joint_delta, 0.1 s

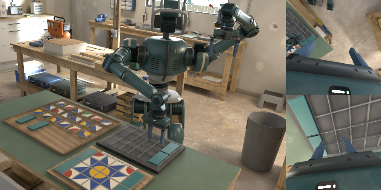R joints 95 16 -115 77 -80 68 96, 519 -71 62, 1 0 -100, -61 -79 -1, 57. L joints 157 47 -119 99 -45 106 -132, 349 242 458, 1 0 -100, 0 100 0, 110. Torso joints 426. Base. Camera 1681 -238 750, -93 7 -37, 5 100 7

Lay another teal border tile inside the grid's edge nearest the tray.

R522614482603480488492500
